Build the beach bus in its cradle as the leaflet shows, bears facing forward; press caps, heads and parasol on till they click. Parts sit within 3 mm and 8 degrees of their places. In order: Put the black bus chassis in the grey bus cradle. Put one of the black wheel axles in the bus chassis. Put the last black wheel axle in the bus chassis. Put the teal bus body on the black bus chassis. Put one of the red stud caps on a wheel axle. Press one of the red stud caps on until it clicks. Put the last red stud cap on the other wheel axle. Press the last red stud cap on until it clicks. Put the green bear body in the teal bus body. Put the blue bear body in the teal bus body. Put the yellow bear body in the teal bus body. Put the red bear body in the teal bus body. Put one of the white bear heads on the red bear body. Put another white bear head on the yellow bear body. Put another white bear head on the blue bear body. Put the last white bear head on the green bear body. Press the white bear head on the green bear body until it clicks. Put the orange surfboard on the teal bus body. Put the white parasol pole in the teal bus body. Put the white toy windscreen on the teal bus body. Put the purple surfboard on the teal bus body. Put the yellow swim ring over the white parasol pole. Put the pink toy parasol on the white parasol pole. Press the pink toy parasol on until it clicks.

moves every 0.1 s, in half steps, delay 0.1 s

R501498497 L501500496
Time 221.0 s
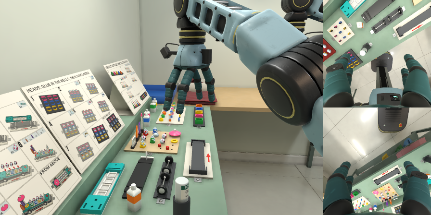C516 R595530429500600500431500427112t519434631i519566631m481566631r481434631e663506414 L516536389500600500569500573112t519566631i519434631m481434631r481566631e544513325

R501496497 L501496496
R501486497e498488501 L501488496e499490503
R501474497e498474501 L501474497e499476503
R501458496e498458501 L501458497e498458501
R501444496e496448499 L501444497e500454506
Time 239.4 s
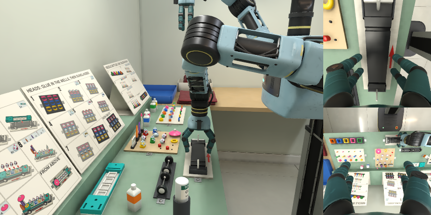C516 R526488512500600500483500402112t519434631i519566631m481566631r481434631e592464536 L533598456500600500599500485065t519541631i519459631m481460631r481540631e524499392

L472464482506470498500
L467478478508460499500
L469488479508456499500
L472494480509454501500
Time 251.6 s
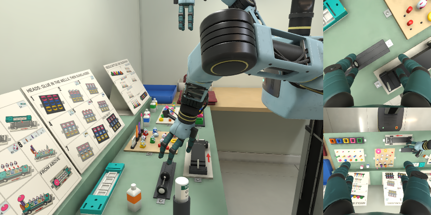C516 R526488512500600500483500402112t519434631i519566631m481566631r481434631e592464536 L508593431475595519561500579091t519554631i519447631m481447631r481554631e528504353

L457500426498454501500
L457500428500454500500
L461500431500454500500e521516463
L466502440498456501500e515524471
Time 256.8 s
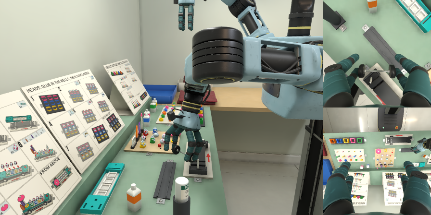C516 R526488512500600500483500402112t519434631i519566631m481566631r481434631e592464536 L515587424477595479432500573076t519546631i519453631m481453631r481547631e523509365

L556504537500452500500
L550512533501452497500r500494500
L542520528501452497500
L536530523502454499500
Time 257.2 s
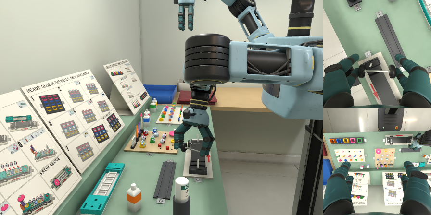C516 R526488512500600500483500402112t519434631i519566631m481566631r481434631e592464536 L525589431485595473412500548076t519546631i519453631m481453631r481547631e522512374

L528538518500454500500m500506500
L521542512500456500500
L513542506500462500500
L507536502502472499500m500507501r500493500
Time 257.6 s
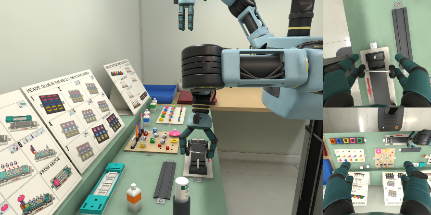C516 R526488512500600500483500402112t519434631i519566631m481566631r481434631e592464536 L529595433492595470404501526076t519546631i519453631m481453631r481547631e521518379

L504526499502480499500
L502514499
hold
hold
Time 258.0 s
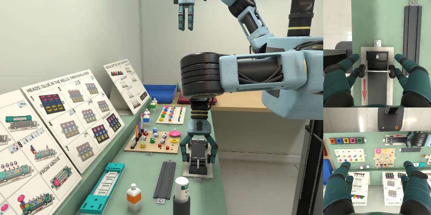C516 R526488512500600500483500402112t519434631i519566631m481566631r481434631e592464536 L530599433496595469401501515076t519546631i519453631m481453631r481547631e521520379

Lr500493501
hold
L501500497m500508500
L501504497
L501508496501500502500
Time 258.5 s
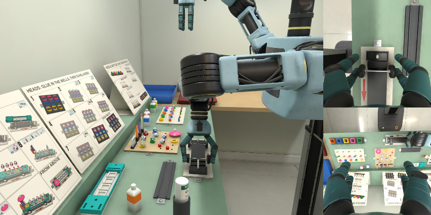C516 R526488512500600500483500402112t519434631i519566631m481566631r481434631e592464536 L530599433496595470401501515076t519546631i519453631m481453631r481547631e521520379

L501512496
L501512497
L502512499r500492500
L502512499
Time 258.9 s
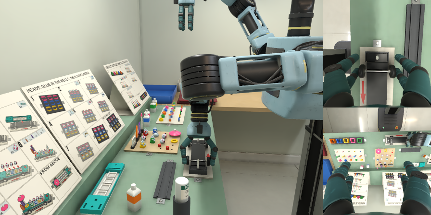C516 R526488512500600500483500402112t519434631i519566631m481566631r481434631e592464536 L530602433495595470401500515076t519546631i519453631m481453631r481547631e521521379

hold
Lr500492500
hold
Lm500508500r500491500
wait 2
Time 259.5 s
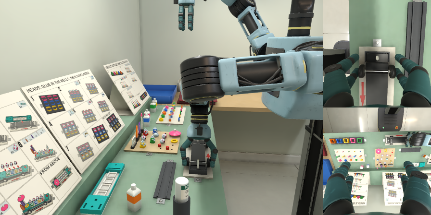C516 R526488512500600500483500402112t519434631i519566631m481566631r481434631e592464536 L530603433495595470401500515077t519546631i519453631m481453631r481547631e521522380

Lt500507500i500493500m500500501r500499501
Lm500499501r500501501
Lt500506500m500499501r500502501
Lm500498500r500502501
Lm500497500r500504500
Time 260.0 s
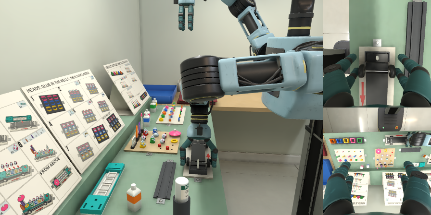C516 R526488512500600500483500402112t519434631i519566631m481566631r481434631e592464536 L530603433495595470401500515090t519553631i519447631m481451632r481549632e521522380

Lm500496499r500504499
hold
hold
L501480497r500501500
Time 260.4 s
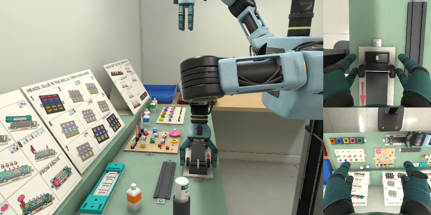C516 R526488512500600500483500402112t519434631i519566631m481566631r481434631e592464536 L530603433495595470401500515090t519554631i519447631m481447631r481553631e521522380

L499460498
L489442493502500499500
L472438487504500499500
L443448476510500499500
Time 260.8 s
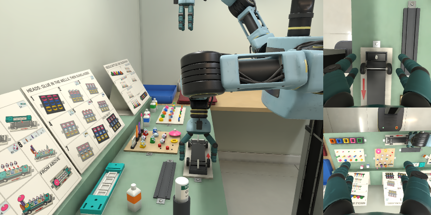C516 R526488512500600500483500402112t519434631i519566631m481566631r481434631e592464536 L528595433496596471401500515090t519554631i519447631m481447631r481553631e521518377

L413464463514500497500t500495500i500506500m500507500r500494500
L391480456516498498500t500489500i500511500m500511500r500488500e512484432
L381490451515498499500t500498500i500502500m500502500r500499500
L378496450515498499500t500496500i500508500m500508500r500493500
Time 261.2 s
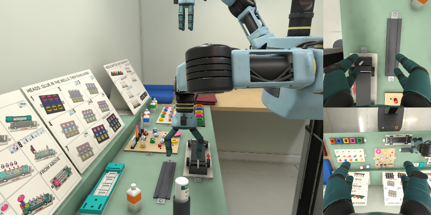C516 R526488512500600500483500402112t519434631i519566631m481566631r481434631e592464536 L511590427497598479401501515076t519546631i519454631m481454631r481546631e523515365

L378498450515500499500t500496500i500505500m500504500r500496500
L378500450516500498500t500496500r500496500
L381500451517500500500t499500500m500502500r500499500
L383506453515500501500t500495500i500510500m500511500r500491500
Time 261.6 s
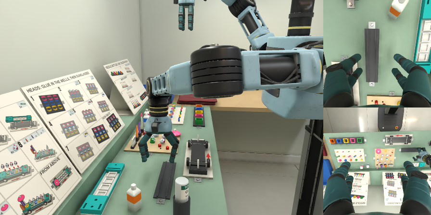C516 R526488512500600500483500402112t519434631i519566631m481566631r481434631e592464536 L488590418500599489401501515069t518544631i519458631m481458631r481543631e525516359

L391514456515500501500t500498500i500501500m500501500r500499500
L407526461513498502500t500495500i500506500m500506500r500493500
L425536469513498502500t500501500i500496500m500496500r500503500
L445542477510500503500i500496500m500496500
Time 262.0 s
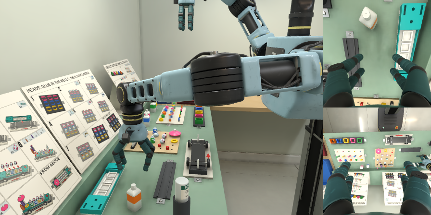C516 R526488512500600500483500402112t519434631i519566631m481566631r481434631e592464536 L474594412501600496401501514061t519540631i519463631m481463631r481538632e525520360

L463540486507500502500
L480528492
L492516496503500501500
hold
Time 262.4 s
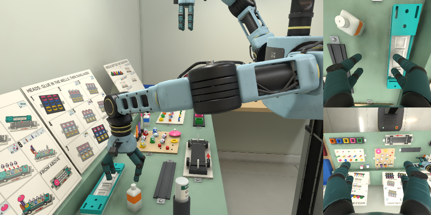C516 R526488512500600500483500402112t519434631i519566631m481566631r481434631e592464536 L469599410500600500401501514067t519542631i519459631m481459631r481542632e524523362

hold
L503498501
hold
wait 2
L503498501
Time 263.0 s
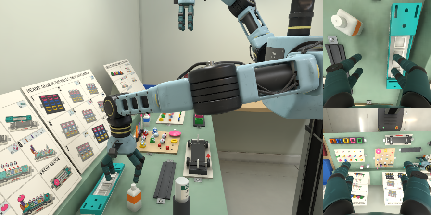C516 R526488512500600500483500402112t519434631i519566631m481566631r481434631e592464536 L469599411500600500401500514067t519542631i519459631m481458631r481542632e524523362

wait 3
L502516499500498500500
L503532501500496500500
L503538501500494500500
L502532499
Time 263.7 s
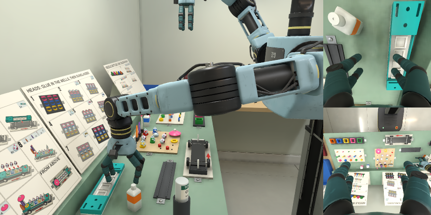C516 R526488512500600500483500402112t519434631i519566631m481566631r481434631e592464536 L469602411500600500401500513067t519542631i519459631m481458631r481542632e524525363

L502522499
L504516499
L512510498
L520504497
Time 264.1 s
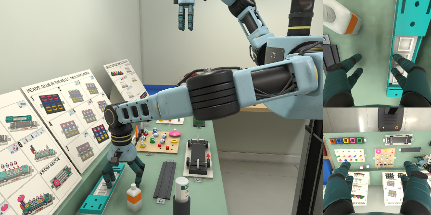C516 R526488512500600500483500402112t519434631i519566631m481566631r481434631e592464536 L469607411500600500401500511067t519542631i519459631m481458631r481542631e524527363

L528502496
L530500496
L530500496
L530500496t500499499r500499499
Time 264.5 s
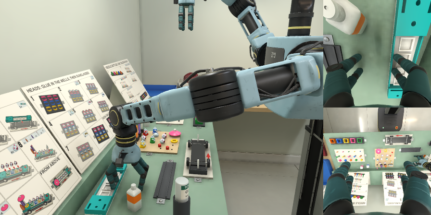C516 R526488512500600500483500402112t519434631i519566631m481566631r481434631e592464536 L473607410500600500401500511067t519542631i519459631m481458631r481543631e525526359

L527496497
L520488497
L510476499
L498470501
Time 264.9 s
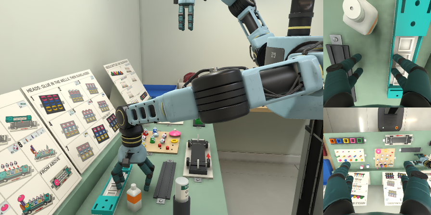C516 R526488512500600500483500402112t519434631i519566631m481566631r481434631e592464536 L477606410500600500401500511067t519541630i519459631m481458631r481542631e526525357

L477472502t500501501
L459482504r500500501
L445490507
L439494507
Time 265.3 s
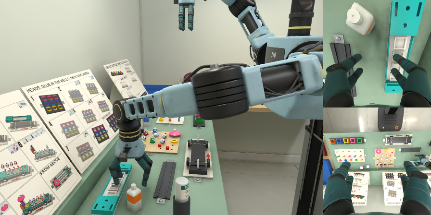C516 R526488512500600500483500402112t519434631i519566631m481566631r481434631e592464536 L472602410500600500401500511067t519542631i519459631m481458631r481542631e525525360

L441494506
L449494506
L465496504
hold
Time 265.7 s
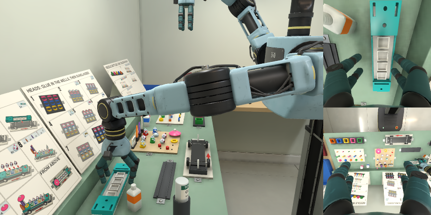C516 R526488512500600500483500402112t519434631i519566631m481566631r481434631e592464536 L462601412501600500401501511068t519542631i519459631m481458631r481542631e523526369

hold
hold
hold
hold
hold
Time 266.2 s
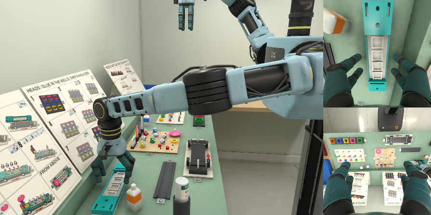C516 R526488512500600500483500402112t519434631i519566631m481566631r481434631e592464536 L461601412500600500401500511068t519542631i519459631m481458631r481542631e523526370

hold
L501498497
hold
hold
L502500499
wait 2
L503514501
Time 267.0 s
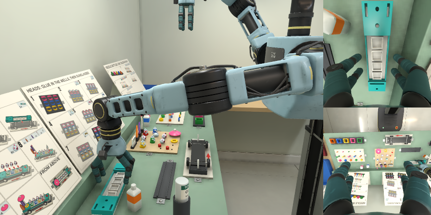C516 R526488512500600500483500402112t519434631i519566631m481566631r481434631e592464536 L461601412500600500401500511068t519542631i519459631m481458631r481542631e523526370

L504528501501498502500
L504538501
L502536499
L502524499
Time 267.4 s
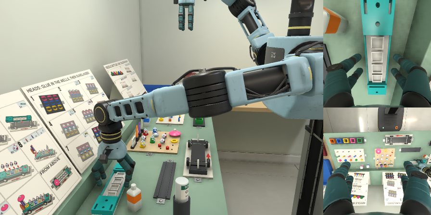C516 R526488512500600500483500402112t519434631i519566631m481566631r481434631e592464536 L461606412500600500401500511068t519542631i519459631m481458631r481542631e523529372

hold
hold
Lt500496500i500505500m500505500r500496500
hold
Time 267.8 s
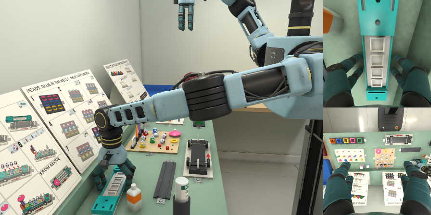C516 R526488512500600500483500402112t519434631i519566631m481566631r481434631e592464536 L461608412499600500401499511067t519542631i519459631m481458631r481541631e523530372

Lt500496500i500505500m500505500r500496500
Lt500495500i500505500m500505500r500495500
Lt500495500m500504500
Lt500498500i500504500m500504500
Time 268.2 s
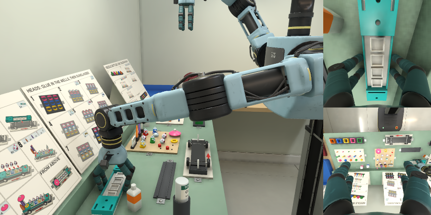C516 R526488512500600500483500402112t519434631i519566631m481566631r481434631e592464536 L461608412499600500401499511055t519536631i519465631m481465631r481536632e523530372

Lt500490498i500517497m500517497r500483497
Lt500482496i500529492m500529492r500471492
Lt500480495i500531491m500531491r500469491
Lt500484496i500526493m500526493r500474493
Lt500488498i500521496m500521496r500480496
Lt500491499i500517497m500517497r500484497
Lt500492499i500515497m500515497r500486497
Lt500493499i500514498m500514498r500487498
Li500513498m500513498r500487498
Rt500512500i500488500m500488500r500512500 L502490499
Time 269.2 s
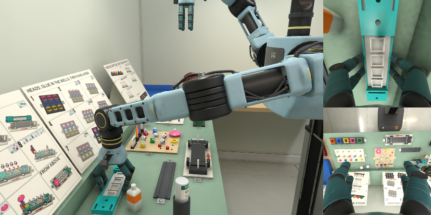C516 R526488512500600500483500402112t519434631i519566631m481566631r481434631e592464536 L461608412499600500401499510053t519535631i519466631m481466631r481535631e523530372

L502474499t500492499i500514497m500514497r500486498
Rt500511499i500489499m500489499r500511499 L502448499
Rt500510499i500490499m500490499r500510499 L504424499
Rt500512500i500489500m500489500r500511500 L515408507500502500500e495450480
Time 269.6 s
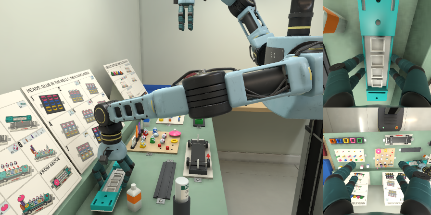C516 R526488512500600500483500402086t519449631i519552631m481552631r481448631e592464536 L461602412499600500401499510053t519535631i519466631m481466631r481535631e523526370

Rt500513500i500488500m500488500r500512500 L533400520
Rt500513500i500488500m500488500r500512500 L558416539499502498500
Rt500512500i500488500m500488500r500512500 L582444556499502498500
Rt500510500i500488500m500488500r500512500 L599472569
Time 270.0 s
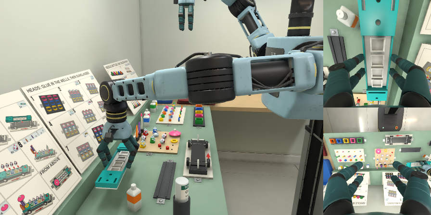C516 R526488512500600500483500402056t519465631i519538631m481538631r481462631e592464536 L468588417499600500401499512053t519535631i519466631m481466631r481535631e523518365

Rt500505500i500490500m500490500r500510500 L607490574501502497500
Rt500503500i500495500m500495500r500505500 L611496577501504497500
Rt500503499i500497499m500497499r500503499 L611500577
Rt500509499i500489498m500489498r500511498 L611500577
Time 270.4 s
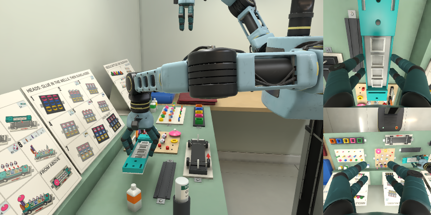C516 R526488512500600500483500402042t519472631i519529631m481529631r481471631e592464536 L486586430499600500401499513053t519535631i519466631m481466631r481535631e523516364

Rt500502499i500495499m500495499r500505499 L612500577
Rt500498501i500501501m500501501r500499501 L611500577501502497500
L611500577
L605504573
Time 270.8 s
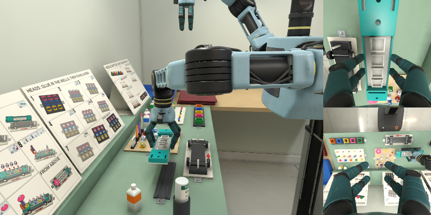C516 R526488512500600500483500402037t519473631i519526631m481526631r481474631e592464536 L504587443499600500401499514053t519535631i519466631m481466631r481535631e522516370

L596512566499502498500e494504553
Ri500501500m500501500r500499500 L576522551e495508546
L552532532e498510535
L529532517502502499500
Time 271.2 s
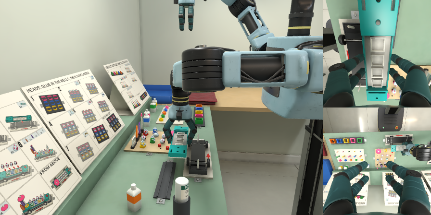C516 R526488513500600500483500402040t519472631i519528631m481528631r481472631e592464536 L518591453500600499401500515053t519535631i519466631m481466631r481535631e521517378

L513520506502502499500
hold
hold
hold
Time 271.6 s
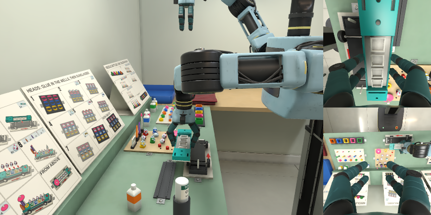C516 R526488512500600500483500402040t519472631i519528631m481528631r481472631e592464536 L519593453500600500401500516053t519535631i519466631m481466631r481535631e521518379

hold
hold
R503498497
R505498496
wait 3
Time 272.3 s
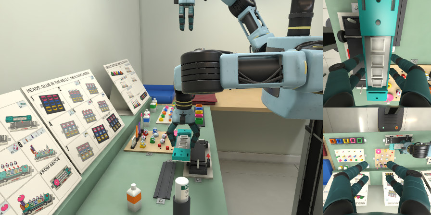C516 R527488512500600500483500402040t519472631i519528631m481528631r481472631e593464536 L519593453500600500401500516053t519535631i519466631m481466631r481535631e521518379

hold
L522500501
L540500505
L557498509
L561498510
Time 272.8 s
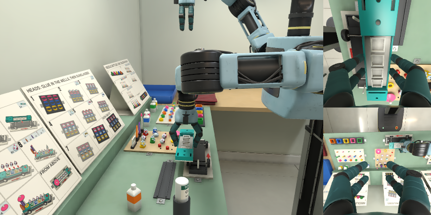C516 R527488512500600500483500402040t519472631i519528631m481528631r481472631e593464536 L523593454500600500401500516053t519535631i519466631m481466631r481535631e521518380

L561498510
L554500508
L538504505
L522508501
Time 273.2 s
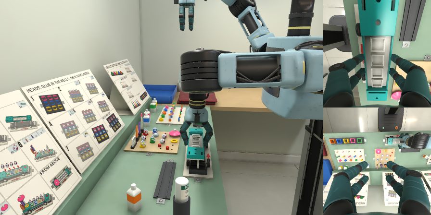C516 R527488512500600500483500402040t519472631i519528631m481528631r481472631e592464536 L532593456500600500401500516053t519535631i519466631m481466631r481535631e521518383

L510510499
L504510499
L502510499
L502510499
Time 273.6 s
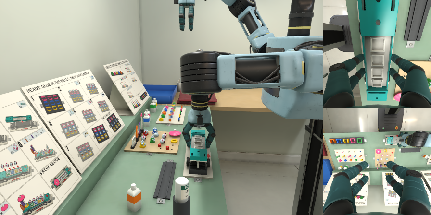C516 R527488512500600500483500402040t519472631i519528631m481528631r481472631e592464536 L533595456500600500401500516053t519535631i519466631m481466631r481535631e521519383

hold
hold
L501500497
hold
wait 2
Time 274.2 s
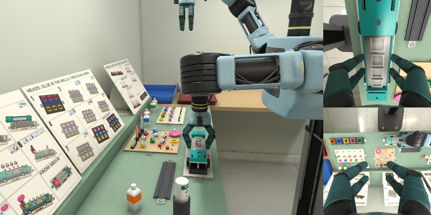C516 R527488512500600500483500402040t519472631i519528631m481528631r481472631e592464536 L533596456500600500401500516053t519535631i519466631m481466631r481535631e521520383

L502508499
L502516499
L501520497
L501520497
L501516497
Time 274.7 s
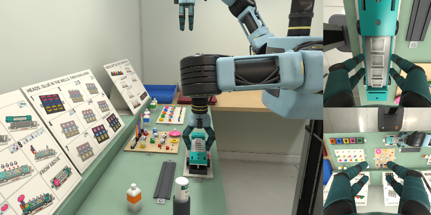C516 R527488512500600500483500402040t519472631i519528631m481528631r481472631e592464536 L533599456500600500401500516053t519535631i519466631m481466631r481535631e521521384

L502512499
hold
hold
L501500497
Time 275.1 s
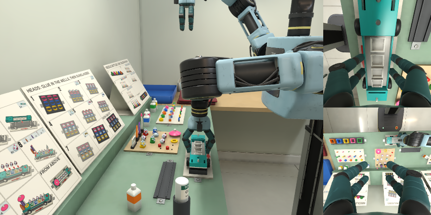C516 R527488512500600500483500402040t519472631i519528631m481528631r481472631e592464536 L533601456500600500401500516053t519535631i519466631m481466631r481535631e521522384

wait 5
L501500497
hold
hold
Lt500496500i500508499m500508499r500492499
Lt500499500i500499500m500499500r500499500
Lt500502500i500498500m500498500r500502500
Lt500504500i500496500m500496500r500504500
Lt500508500i500492500m500493500r500507500
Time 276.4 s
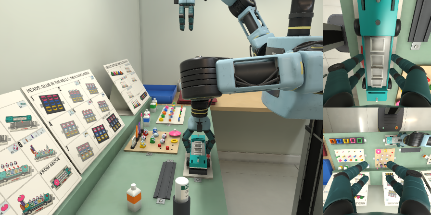C516 R527488512500600500483500402040t519472631i519528631m481528631r481472631e592464536 L533601456500600500401500516058t519537631i519463631m481463631r481537631e521522384

Lt500506500i500493500m500493500
Lt500503500m500495500
Li500499500m500498500
hold
hold
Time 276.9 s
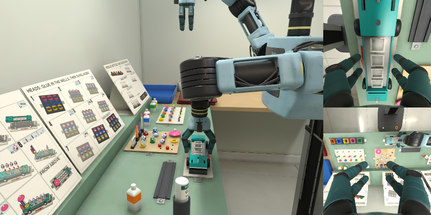C516 R527488512500600500483500402040t519472631i519528631m481528631r481472631e592464536 L533601456500600500401500516069t519543631i519457631m481457631r481543631e521522384

hold
R499498504499500504500
R495498517497500510500
R489500536496502518500e522508520
R485500554494502525500e535512528
R479502573495500534500e547518536
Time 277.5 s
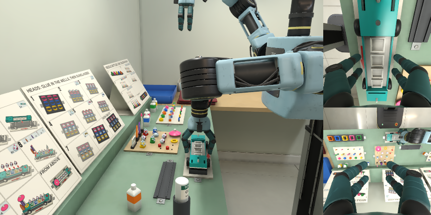C516 R525488517492600498482496402040t519472631i519528631m481528631r481472631e596465539 L533601456500600500401500516069t519543631i519457631m481457631r481543631e521522384

R477502589494498543500e557528547
R471504604495496551500e564540555
R469508615496494559500e571556562
R465514621498492566500e574572565
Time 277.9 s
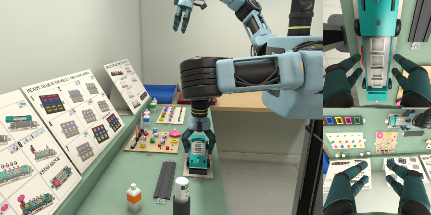C516 R519489534466594493486488402040t519472631i519528631m481528631r481472631e606471548 L533601456500600500401500516069t519543631i519457631m481457631r481543631e521522384

R460520620502488571500e572590565
R454526608507482578500e565608564
R445530583511476583500e552628562
R433530550515470590500e533644556
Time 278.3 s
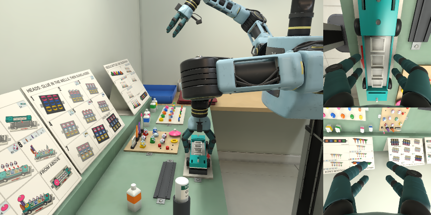C516 R511492553430571489501486401040t519472631i519528631m481528631r481472631e617488559 L533601456500600500401500516069t519543631i519457631m481457631r481543631e521522384

R420520503520464597500e509658548
R412502449525460606500
R408474391534458618500e444668522
R417438334545458632500e412662504
